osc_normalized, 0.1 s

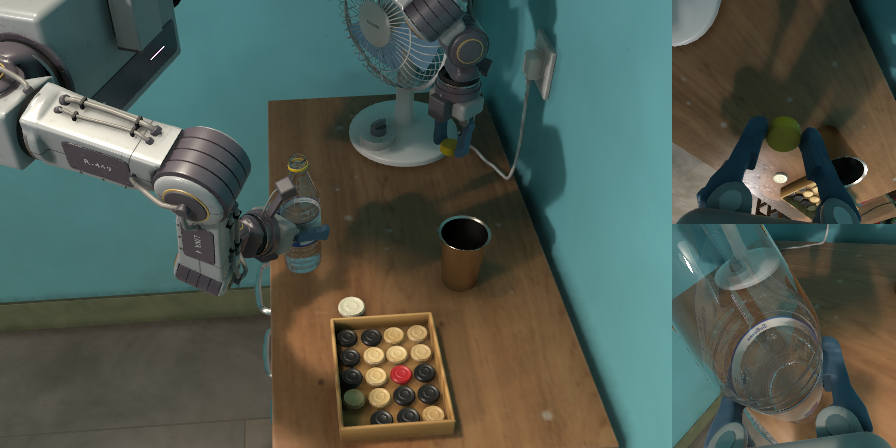R 308 38 83, 35 83 -43, 92 -39 0, 60. L 500 207 161, -1 -1 -100, 84 -53 -1, 30. Base. Camera 648 -805 896, -24 70 -67, 95 31 -2

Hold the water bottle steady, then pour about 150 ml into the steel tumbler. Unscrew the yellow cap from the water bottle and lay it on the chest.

[0.000, 0.000, 0.000, 0.000, 0.000, 0.000, -0.54, 0.013, 0.010, -0.139, 0.002, 0.004, -0.175, 0.44, 0.000, 0.000, 0.000]
